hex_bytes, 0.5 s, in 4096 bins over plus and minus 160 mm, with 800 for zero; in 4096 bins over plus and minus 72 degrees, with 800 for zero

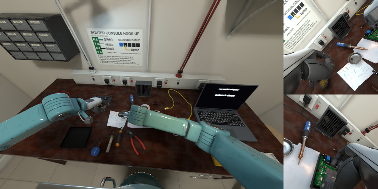R 11 518 297, 0 100 0, 39 0 92, 12, tips 17 28 107, 18 66 108, 6 44 75. L -221 440 276, 1 100 0, -24 0 -97, 0, tips 33 -78 95, 29 -110 122, 5 -40 64. Base. Head 3 47. Camera 1343, 0 73 69, 100 0 0

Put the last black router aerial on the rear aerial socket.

800800800800800800E10800800800800800800800800800800800800800800800FFF800800800800800800800800800853A75853800800
